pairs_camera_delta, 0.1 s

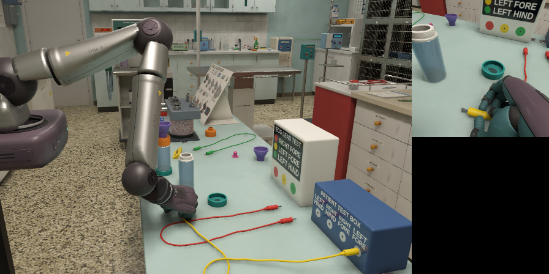R -75 203 950, -16 64 75, 95 -10 29, 1, tips 18 34 106, 19 56 107, 7 44 72, -10 40 64, -21 39 57. Base. Camera 486, 0 -95 -31

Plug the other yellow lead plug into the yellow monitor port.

position x=+4 y=-13 z=-4 rotation rx=+0.0 ry=+0.9 rz=+0.4 grip=-1 thumb thumb_x=+2 thumb_y=+18 thumb_z=-10 index index_x=+4 index_y=-17 index_z=-11 middle middle_x=+0 middle_y=+0 middle_z=-3 ring ring_x=+0 ring_y=+0 ring_z=-3 little little_x=+1 little_y=+0 little_z=-2 | base forward=+0 left=+0 turn_left=+0.0
